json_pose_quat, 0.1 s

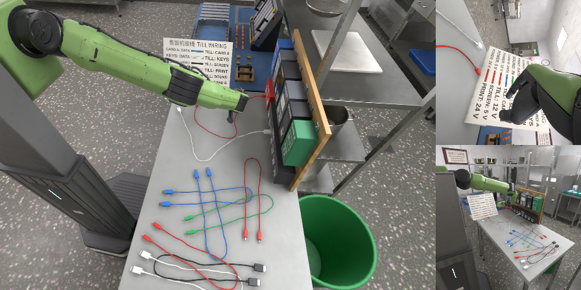R 383 -543 958, 78 -6 -62, 19 97 15, 15, tips 15 26 124, 15 68 126, 7 44 74, -10 40 66. Base. Camera -412 -675 1628, 60 10 -79, 20 -98 2
{"arm": {"position": [0.383, -0.543, 0.958], "rotation": [0.434, 0.122, 0.893, 0.026], "gripper": 0.015, "thumb": [0.015, 0.026, 0.124], "index": [0.015, 0.068, 0.126], "middle": [0.007, 0.044, 0.074], "ring": [-0.010, 0.040, 0.066]}, "base": [0.000, 0.000, 0.000]}

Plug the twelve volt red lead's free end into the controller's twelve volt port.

{"arm": {"position": [0.383, -0.544, 0.958], "rotation": [0.434, 0.121, 0.892, 0.027], "middle": [0.006, 0.044, 0.075]}, "base": [-0.046, -0.002, 0.114]}
